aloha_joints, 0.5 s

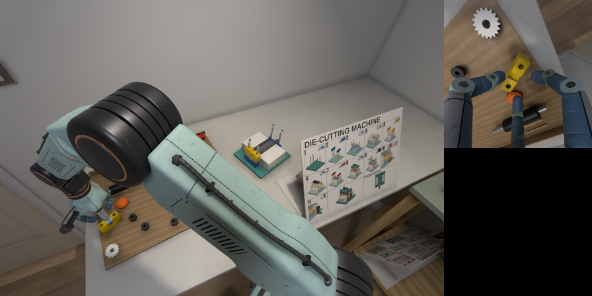R joints -27 43 83 -5 48 16, 502 261 73, 0 0 -100, 97 23 0, 44, tips 0 -30 147, 26 15 146, -26 15 146. Torso joints 273. Base. Head -39 48. Camera 34 160 722, 52 -42 -74, -63 -78 0
[-0.463, 0.745, 1.447, -0.086, 0.832, 0.283, 0.31, 0.000, -0.030, 0.147, 0.026, 0.015, 0.146, -0.026, 0.015, 0.146, 0.273, 0.000, 0.000, 0.000, -0.680, 0.838]

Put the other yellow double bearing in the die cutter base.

[-0.460, 0.800, 1.445, -0.090, 0.779, 0.294, 0.31, 0.000, -0.030, 0.147, 0.025, 0.015, 0.146, -0.026, 0.015, 0.146, 0.273, 0.000, 0.000, 0.000, -0.678, 0.838]
